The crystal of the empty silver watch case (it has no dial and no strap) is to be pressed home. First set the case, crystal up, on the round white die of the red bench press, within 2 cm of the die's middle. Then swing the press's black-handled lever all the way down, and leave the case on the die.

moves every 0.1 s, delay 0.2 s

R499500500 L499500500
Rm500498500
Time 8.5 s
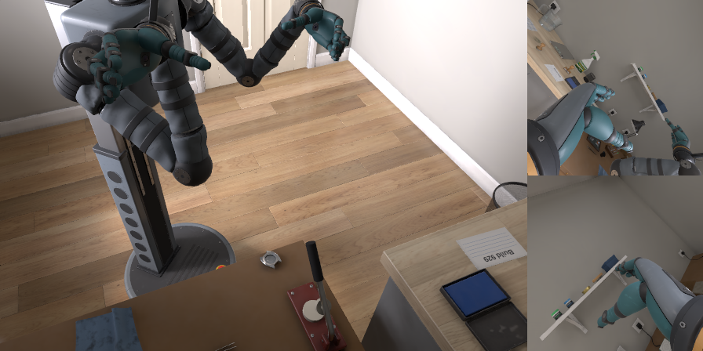C546 R465566359566490425427468440096t515488623i521606624m504606625r487607622l472604602e460644395 L521601447448486416415499552096t515512623i521394624m504394625r487393622l472396602e486662509

Ri498500500m500481499r500489501l500498501
R498499501i496500500m500456485r500458494l502476507
Ri495500500m502445462r502437467l506446496 L498499501
Rm502458456r503449447l507439468
Ri498500500m502482469r502476456l505461455
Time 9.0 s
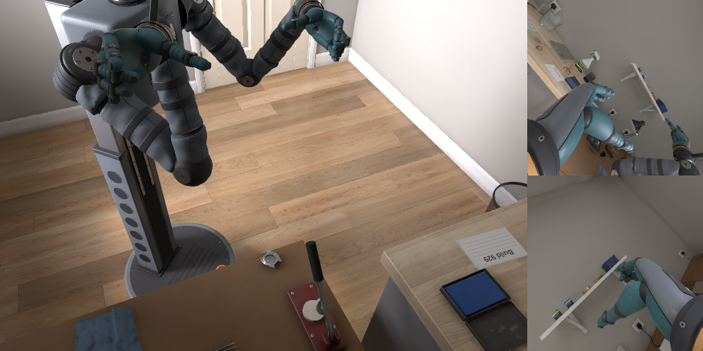C546 R465566359566490425427468440086t515488623i518605624m504573618r487578620l473590608e460644395 L521601447448486416415499552096t515512623i521394624m504394625r487393622l472396602e486662509

Rr501496479l501489465
Rm500499494l500501483
Ri500499500m500500495r500501495
R505504501501500501500t500506501i500494501r500501496l501500497e496503496
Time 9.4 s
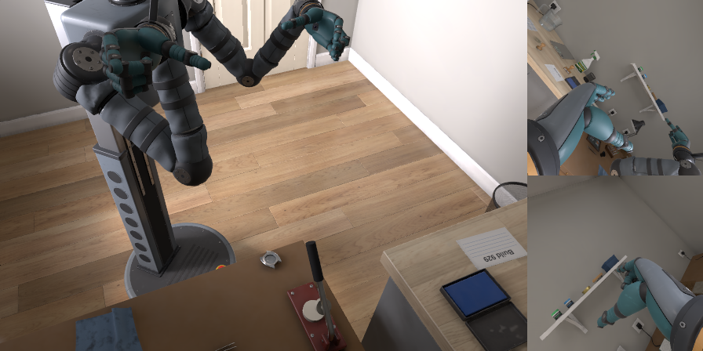C546 R465566359566490425427468440071t515488623i516605624m506544579r490539570l478539564e460644395 L521601447448486416415499552096t515512623i521394624m504394625r487393622l472396602e486663509

R515511503504499502500t500511501i500489501e492505490
R525520505506498503500t500512501i500485501e489507490
R532528507507498505500t500513500i500487500e491512502
R534533509508498505500t500507500i500494500e494516514 L499500500
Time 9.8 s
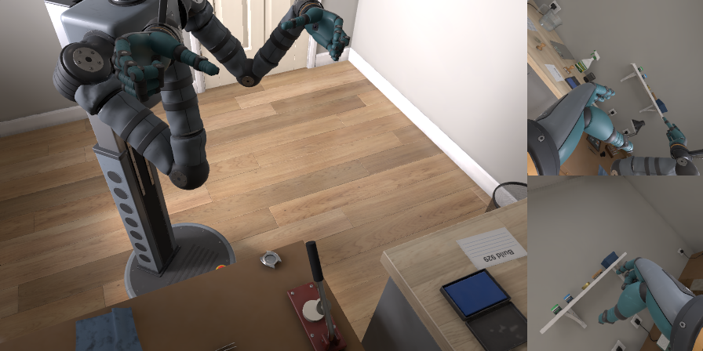C546 R472571360567495426428469437056t515498624i516594625m506544574r490540566l479539560e457646392 L521601447448486416415499552096t515512623i521394624m504394625r487393622l472396602e486662509

R534535512508497505500t500506500i500496500
R531537514507497505500t500504500i500496500
R527539514507497505500t500508500i500491500m500500498r500500498l500500498
R522542514507498505500t500502500i500498500m501500500r500500499l500500499
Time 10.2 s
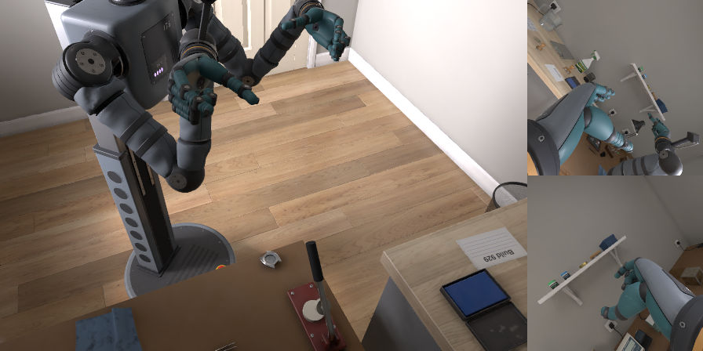C546 R487587365569509428433471432043t515507624i516585625m506544574r490540566l479539560e454653400 L521601447448486416415499552096t515512623i521394624m504394625r487393622l472396602e486662509

R515544515507498505500i500503500
R509546516507497505500m500500501r500500501l500500501
R505547516507497504500
R502548515508498504500
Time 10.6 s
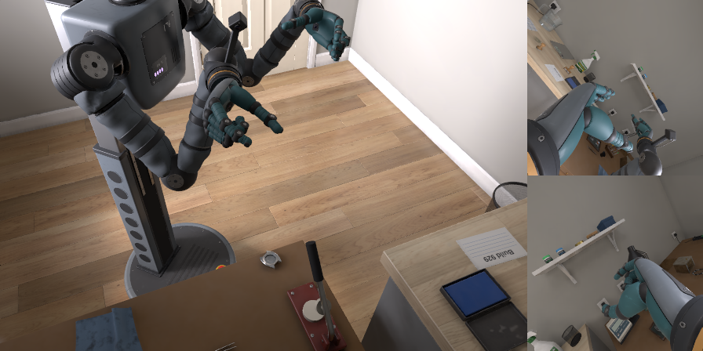C546 R495605371570520432437473427039t515509624i516584625m507544574r490540565l479539559e449660406 L521601447448486416415499552096t515512623i521394624m504394625r487393622l472396602e486662509

R499548515508498505500
R497548515507498505500
R494548514507498505500
R491548513508497506500
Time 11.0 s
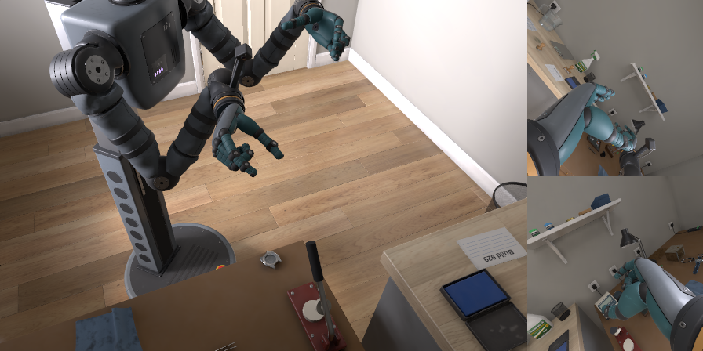C546 R496627378571532437441478422041t515509624i516585625m506544574r490540566l479539560e438668414 L521601447448486416415499553096t515512623i521394624m504394625r487393622l472396602e486662509

R488548512509497506500e470509507
R486547512509498506500e469507505
R484546511509497506500e468505506
R484546510510497506500e468504506
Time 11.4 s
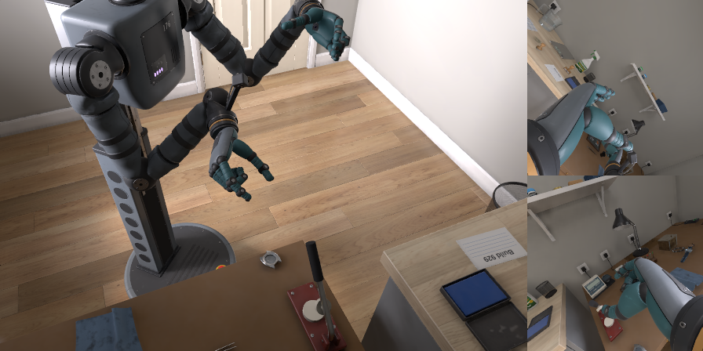C546 R492649385570545444446483418041t515509624i516585625m506544574r490540566l479539560e423674418 L521601447448486416415499553096t515512623i521394624m504394625r487393622l472396602e486662509

R484546508510497507500e471502505
R488546506510497507500e476500500
R493546504510497507500e483499495
R499545503509498506500e491499496
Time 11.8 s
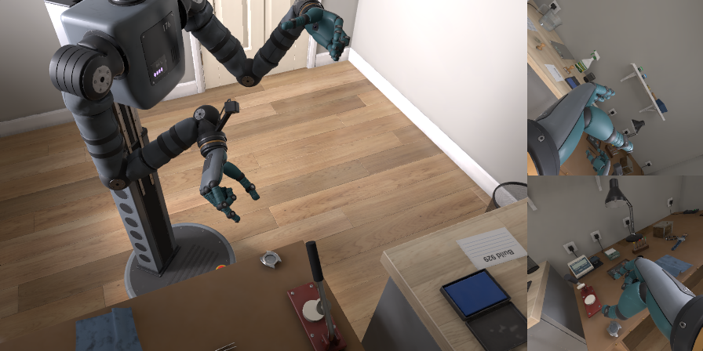C546 R485671389567559455451490414041t515509624i516585625m506544574r490540566l479539560e409676421 L521601447448486416415499553096t515512623i521394624m504394625r487393622l472396602e486663509

R505544502508498505500e498500499
R511542501506498504500e505500500
R514540500505498504500e510501500
R514534499504499503500e512501500
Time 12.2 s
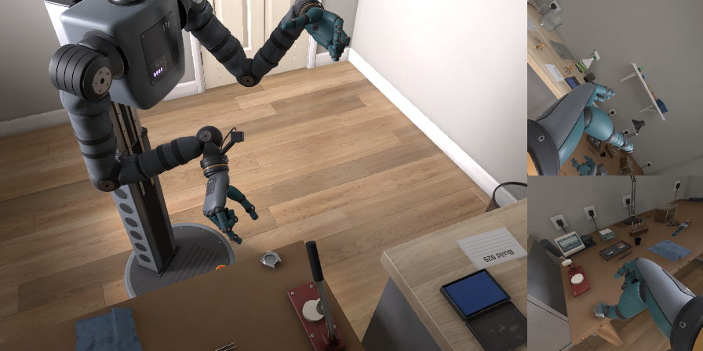C546 R486691391563570465454497411041t515509624i516585625m506544574r490540566l479539560e404675420 L521601447448486416415499552096t515512623i521394624m504394625r487393622l472396602e486662509

R511526498503499502500
R506516499502499501500
hold
R499500500
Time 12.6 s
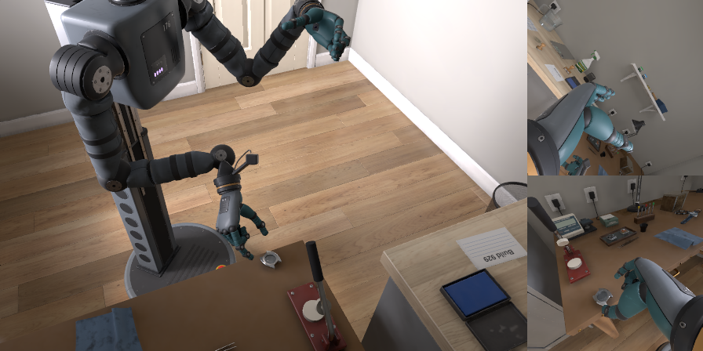C546 R492706390560574470456500410041t515509624i516585625m506544574r490540566l479539560e408675420 L521601447448486416415499552096t515512623i521394624m504394625r487393622l472396602e486662509

hold
hold
hold
hold
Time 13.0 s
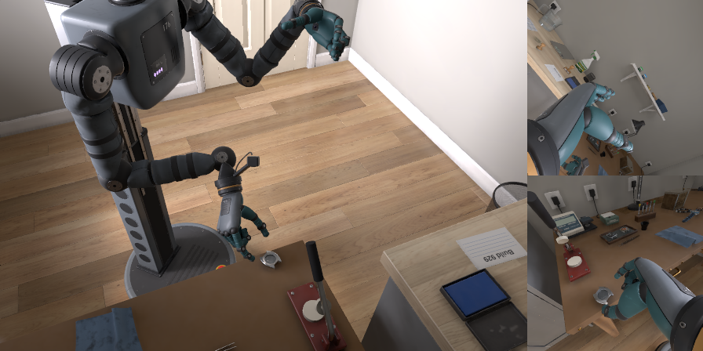C546 R492706391560574471456500410041t515509624i516585625m506544574r490540566l479539560e408675420 L521601447448486416415499552096t515512623i521394624m504394625r487393622l472396602e486662509

hold
hold
R507504496t500504500i500496500e510499492
R515510492t500506500i500494500e518499485
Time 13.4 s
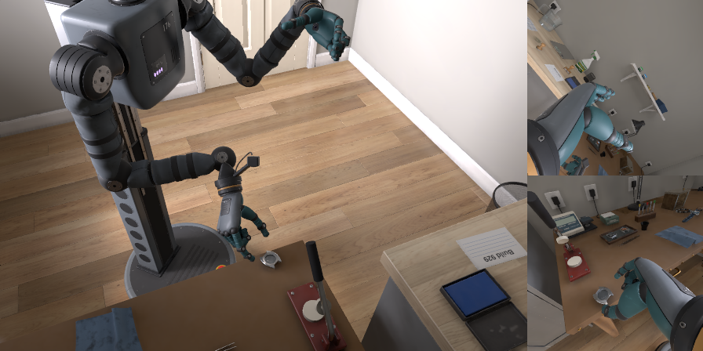C546 R492706391560574471456500410041t515509624i516585625m506544574r490540566l479539560e408675420 L521601447448486416415499552096t515512623i521394624m504394625r487393622l472396602e486662509

R515515492500499500500t500501500i500499500e517499489
R511516495t500508500i500492500m500500499r500500499l500500499e511499496
R505514498t500501500i500498500m500499500r500501500l501500500
R501511499t500505500i500494500m500500499r500500499
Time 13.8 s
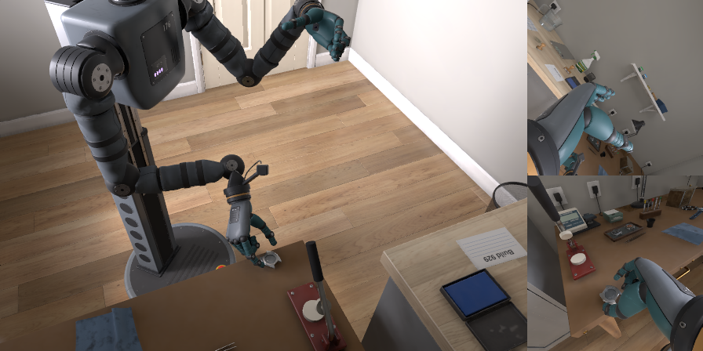C546 R499713388560574471457500410034t515513624i516581625m506544574r490540566l479539559e415675415 L521601447448486416415499552096t515512623i521394624m504394625r487393622l472396602e486662509

R500506499t500498500i499502500m500500501r500500501l500500501
Rt500499500
R499500500t499498500
Ri500501500
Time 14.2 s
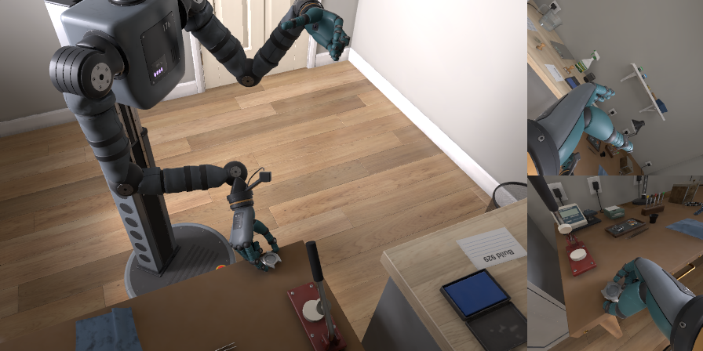C546 R500715387561574471457500410029t516516624i515578625m506544574r490540566l479539560e415675416 L521601447448486416415499552096t515512623i521394624m504394625r487393622l472396602e486662509

Rt499502500i500497500
Rt499508500i500491500
Rt499512500i500488500
Rt499511500i500490500
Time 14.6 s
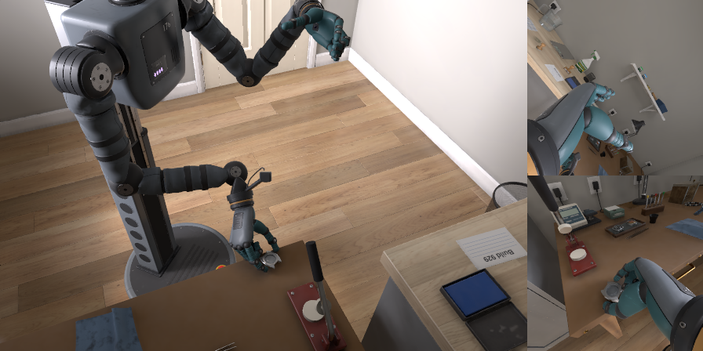C546 R500715387561574471457500410030t516516624i515577625m506544575r490540567l478539560e415675416 L521601447448486416415499552096t515512623i521394624m504394625r487393622l472396602e486663509

Rt500505499i501495499m500500499r500500499l500500499
Rt500510497i501490497m500500497r500500497l501500497
Rt500513496i502486496
Rt500508498i501493498m500500497r500500497
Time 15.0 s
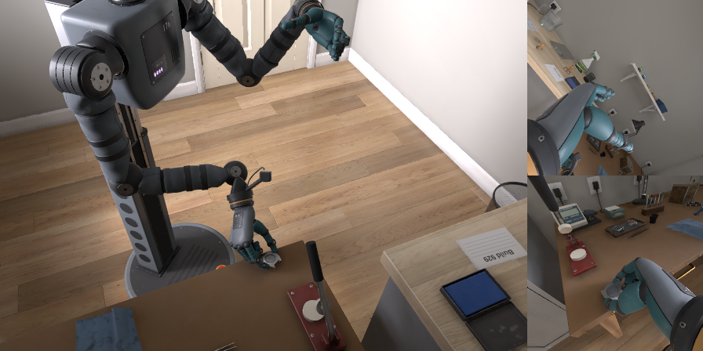C546 R500715387561574471457500410019t516522625i515570626m506544574r490540566l478539560e415675416 L521601447448486416415499552096t515512623i521394624m504394625r487393622l472396602e486662509

R499499500t500506499i501495499m500500497r500500497l501500497
Rm500500497r500500497
Rm500500497r500500497
Rm500500497r500500497l500500498
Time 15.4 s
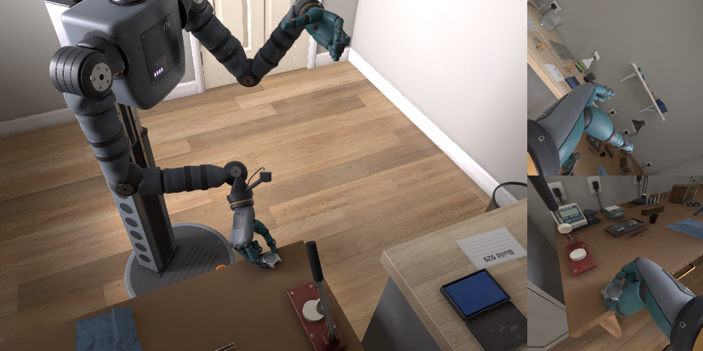C546 R499715387560574471457500410019t516523624i516570625m506544570r490540562l479539556e415675416 L521601447448486416415499552096t515512623i521394624m504394625r487393622l472396602e486663509

hold
R499497499t500507499i500493499m500500497r500501498l500501498
R501487497
R503477493
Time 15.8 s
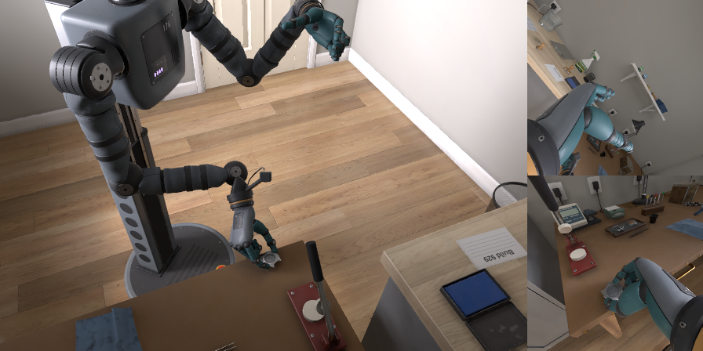C546 R500715387561574471457500410019t516523624i515570625m506544566r491540559l479540553e415675416 L521601447448486416415499552096t515512623i521394624m504394625r487393622l472396602e486663509

R512477482500502500500m500501498r499501499l500501499
R520483469500503500500
R525491462500503500500
R526497460500503500500t500508499i501492499r500501499e530489481
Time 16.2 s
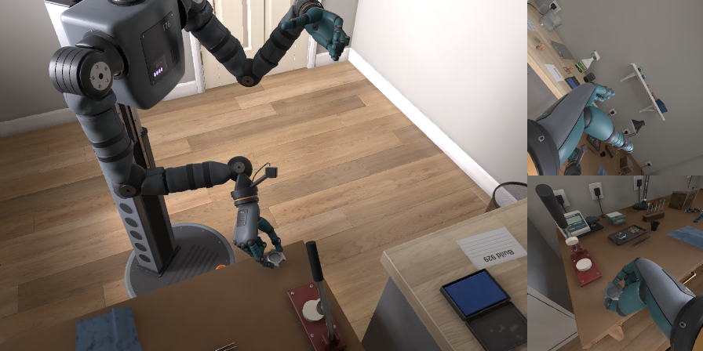C546 R505706379560574470455500411019t516523624i515570625m506545564r490541558l479541552e421674413 L521601447448486416415499552096t515512623i521394624m504394625r487393622l472396602e486663509

R525500462t501510498i502490498
R523500463500501499500t501511498i502489498r500501499l500501499
R521501465500501499500t501513497i502487497r500501499
R519503469500501500500t501515497i501486496
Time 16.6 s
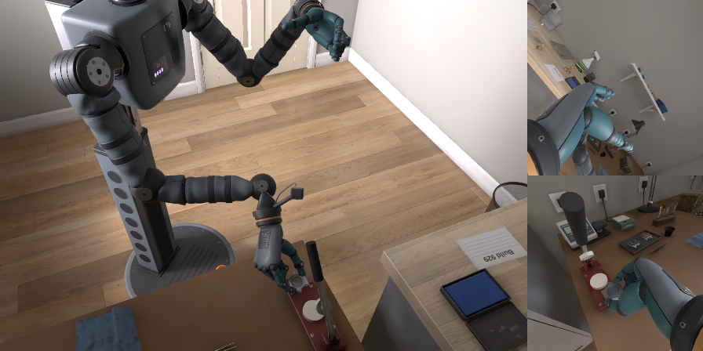C546 R516706364559574468452500412019t515523624i515569625m506545563r490542557l479541552e431670407 L521601447448486416415499552096t515512623i521394624m504394625r487393622l472396602e486663509

R512508480t502517496i502484496
R504511491
R500508498
Rt501514497i501487497
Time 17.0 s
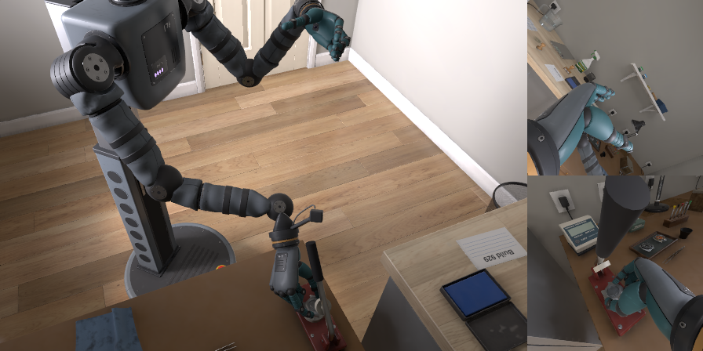C546 R523709352558574468451500413018t516523624i515569625m506545563r490543556l478542551e441664402 L521601447448486416415499552096t515512623i521394624m504394625r487393622l472396602e486663509

Rt500508498i500492498m500500499
Rt500506499i500494499
Rt500505499i500495499m500501500
R498500500t500502500i500498500m500500501
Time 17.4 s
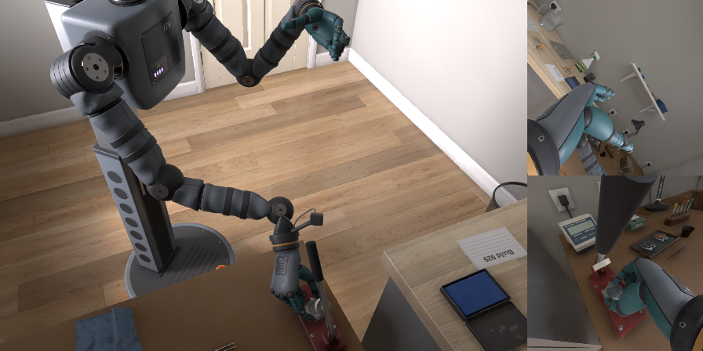C546 R523710352559574467451500413019t516523624i515569625m506545563r490543556l478542551e442664402 L521601447448486416415499552096t515512623i521394624m504394625r487393622l472396602e486663509

R498499500t500499500i501500500
R498498500i501501500
R498497500t500499500i500502500
R497492501498498500500t500498500i500502500
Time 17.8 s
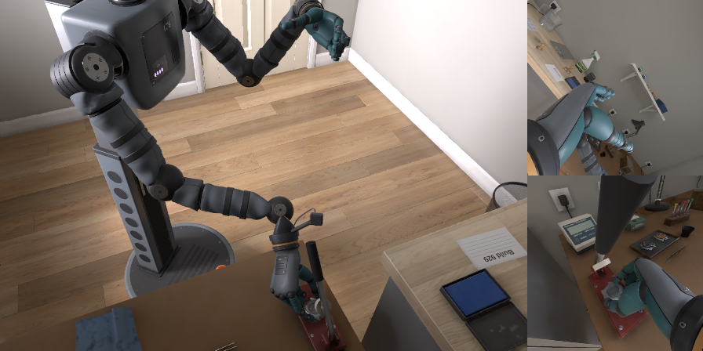C546 R523710352558574468452500413021t516521624i516571626m506545563r490543556l478542551e442664402 L521601447448486416415499552096t515512623i521394624m504394625r487393622l472396602e486663509

R495487501496496500500t500495500i500505500m500500501r500499501l500499501
R492487501494492501500t500492500i500508500m500499505r500499504l500500503
R491491501491488501500m500498507l500499504
R490494501490486501500t499496500m500499507r500499507l501498506e476505487
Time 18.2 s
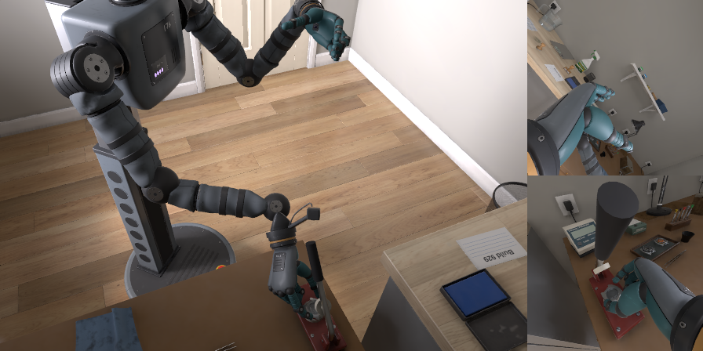C546 R521705353560573468458495410028t516517624i515576626m506544565r490542558l478542552e437666401 L521601447448486416415499553096t515512623i521394624m504394625r487393622l472396602e486663509

R490495501490486502500m500500506
R490494501489486502500r500499505l500499502
R490493501489486501500r500500502l500500502
R490491502490487501500
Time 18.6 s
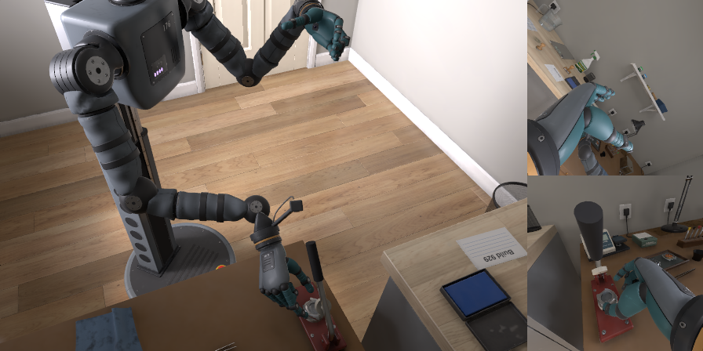C546 R518703353564570469475481405033t515513624i515580626m506543573r490541564l479540558e428668397 L521601447448486416415499553096t515512623i521394624m504394625r487393622l472396602e486662509

R489488502490487501500r500500501
R487484503489486502500l500499501
R485480503489486502500
R485472505490486501500
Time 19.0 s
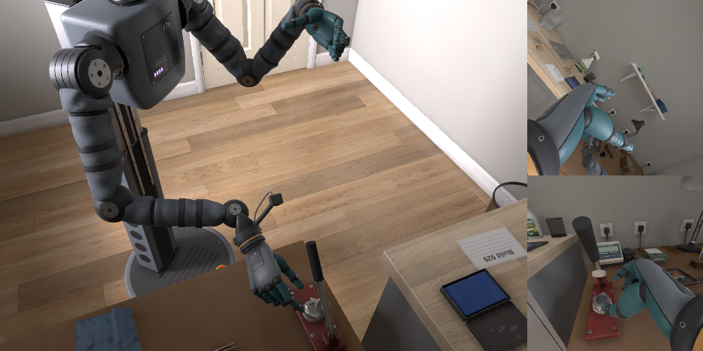C546 R513698354569567473499463407033t515513624i515580626m506543574r490540566l478539559e413667389 L521601447448486416415499553096t515512623i521394624m504394625r487393622l472396602e486662509

R487465507490486501500
R493462508489486502500
R500461508489486502500
R509462508490486501500
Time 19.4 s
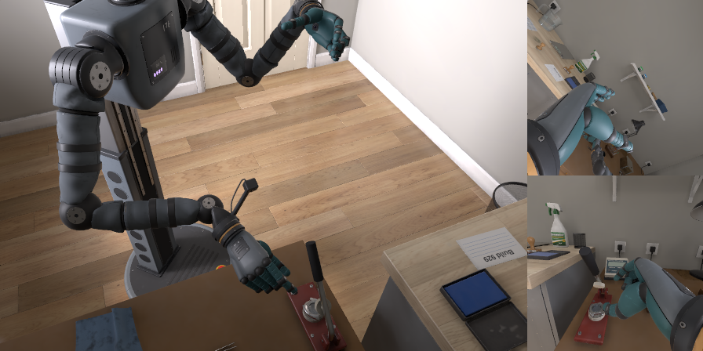C546 R508685356573565477517451415033t515513624i515580626m506543574r490540566l478539560e403662382 L521601447448486416415499553096t515512623i521394624m504394625r487393622l472396602e486662509

R516465508490487501500
R520480505490488501500
R521496501492489501500
R519506499494491501500
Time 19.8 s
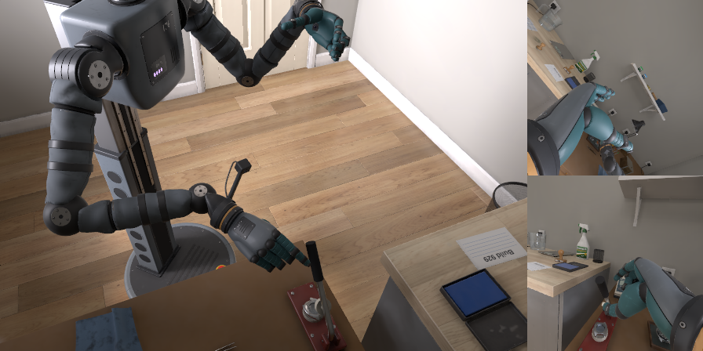C546 R513670360575563482534438429033t515513624i515580626m506543574r490540566l478539560e402654373 L521601447448486416415499552096t515512623i521394624m504394625r487393622l472396602e486662509

R515510498495494501500
R508507499
hold
hold
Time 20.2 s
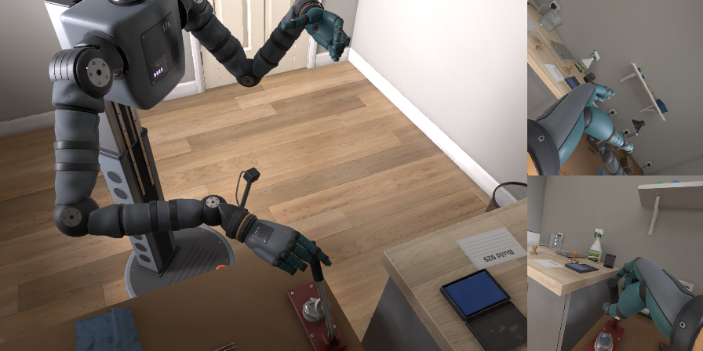C546 R522673359576563485544433439033t515513624i515580626m506543574r490540566l478539560e407654372 L521601447448486416415499552096t515512623i521394624m504394625r487393622l472396602e486662509

hold
hold
hold
R498503505497497501500t500505500i500495500
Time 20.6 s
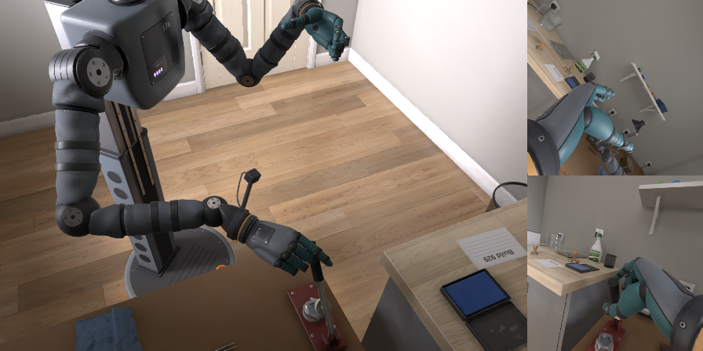C546 R521673359576563485543433439033t515513624i515580626m506543574r490540566l478539560e407654373 L521601447448486416415499552096t515512623i521394624m504394625r487393622l472396602e486662509

R496508510494494502500
R494513515491492503500t500505500i500495500
R493516518488490504500t500504500i500495500
R493519519487489505500t500504500
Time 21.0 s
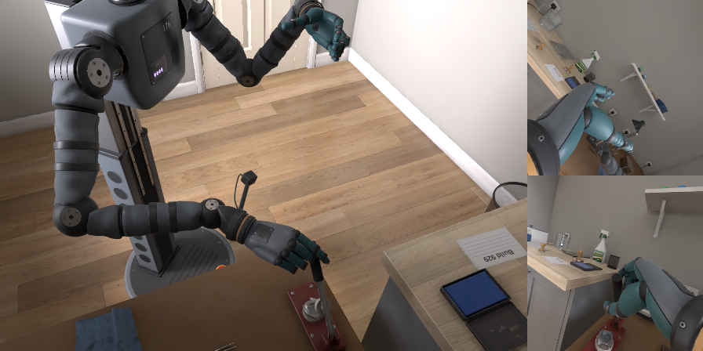C546 R521675362575564485548431446027t515517624i515576626m506543574r490540566l478539560e406654373 L521601447448486416415499552096t515512623i521394624m504394625r487393622l472396602e486662509

R494521519488488506500t500504500m500500501
R494523518488488506500t500506499i500493499m500501500r500500499l501500499
R495526518487488506500t501512498i501487497m500500498r500500497l501501497
R496528516488488506500t499500500i500501500m500500501r499500500l501500500
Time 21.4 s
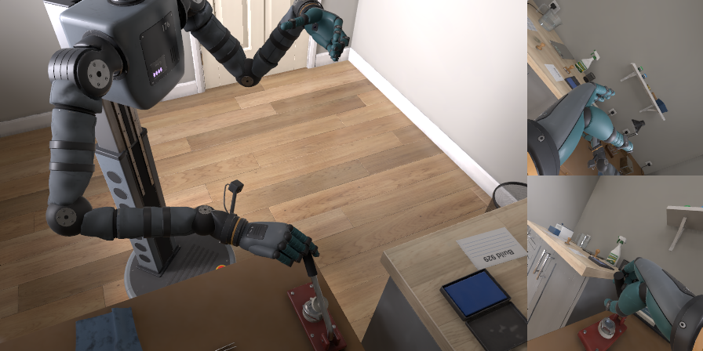C546 R517684369573567485561427469021t515521624i515572626m506543573r490540566l478539560e403654373 L521601447448486416415499553096t515512623i521394624m504394625r487393622l472396602e486662509

R495530514489488506500t500497501m500500502r500500501l500500501
R495528511490489505500m499500503
R496524508492491504500m499501503
R498519505495494503500t500499500
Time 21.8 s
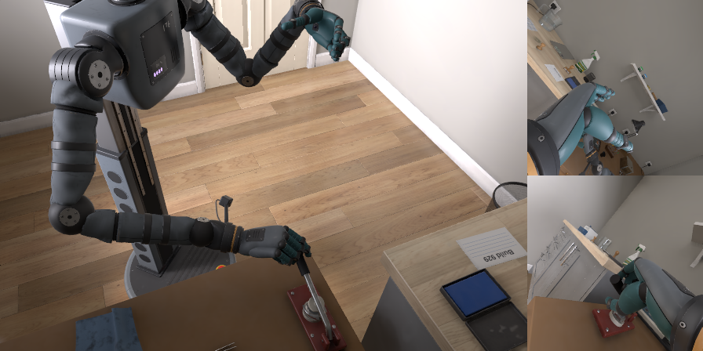C546 R515697376569571486571430495017t515524624i516570625m507543573r490540566l479539559e403657375 L521601447448486416415499552096t515512623i521394624m504394625r487393622l472396602e486662509

R499515503497497502500
R500512502498498501500
R499511502498498501500
R499510502498499501500
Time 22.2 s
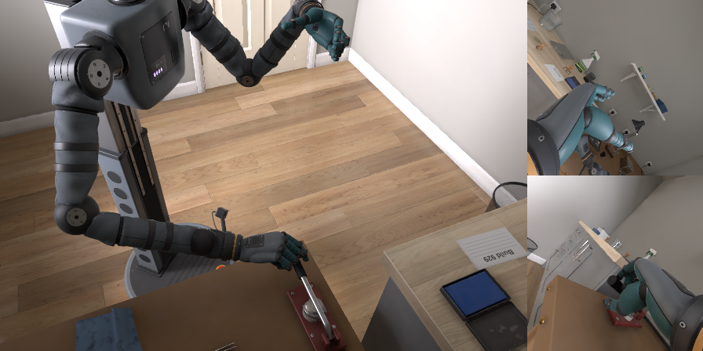C546 R514706378568572486573432505020t515523624i516572626m506544575r490540566l479539560e405657376 L521601447448486416415499552096t515512623i521394624m504394625r487393622l472396602e486662509

R500509502499499501500m501500501
R499508502
hold
hold
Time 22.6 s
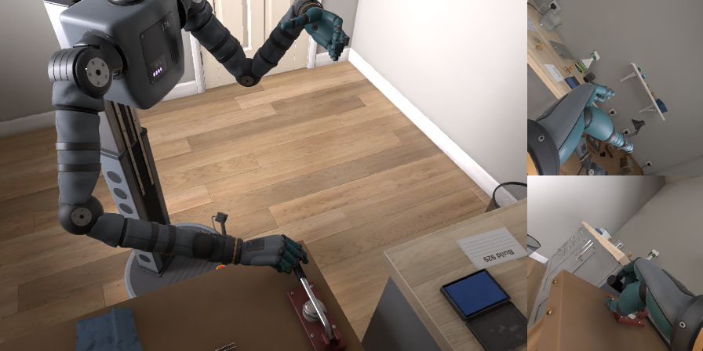C546 R514708378568572486573433508020t515523624i516572626m506544574r490540566l479539560e407657375 L520601447448486416415499553096t515512623i521394624m504394625r487393622l472396602e486662509

hold
R501493501502502500500t500497500i500502500
R502479499505505498500t500491500i500508500m499499503
R503465495508509495500t500487500i500512500e488503504
